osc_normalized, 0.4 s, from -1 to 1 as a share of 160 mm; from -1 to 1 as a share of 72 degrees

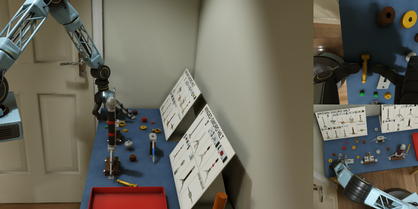R 648 265 7, 14 -6 -99, 91 -38 15, 27, tips 0 -27 158, 30 121 160, 0 24 160, -30 122 160. Camera 113 -1361 791, 42 82 -37, 90 -44 4

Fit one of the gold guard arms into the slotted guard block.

[-0.002, -0.002, -0.010, 0.000, 0.000, 0.000, 0.71, 0.000, 0.024, -0.002, 0.000, -0.010, 0.013, 0.000, -0.002, 0.002, 0.000, -0.004, -0.002]
